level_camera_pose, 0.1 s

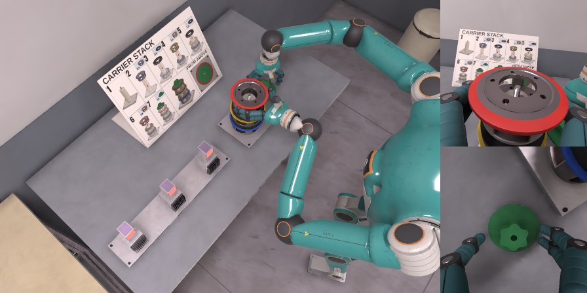R 167 1093 825, 0 100 1, -97 0 -24, 89, tips 0 -57 146, 12 50 147, -12 49 147. L 89 957 673, -76 17 62, 63 -4 78, 97, tips 0 63 145, 12 -51 146, -12 -53 146. Base. Camera 1130, 0 89 46, 100 0 0
R542773456500600501403500476089t500500500i500500500m500500500 L522739418424517562563496578097t500500500i500500500m500500500 B500500500

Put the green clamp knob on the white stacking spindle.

R542774456500600501403500476076t500508499i500495500m500495500 L522743418424518562563496578083t500464500i500532496m500531497
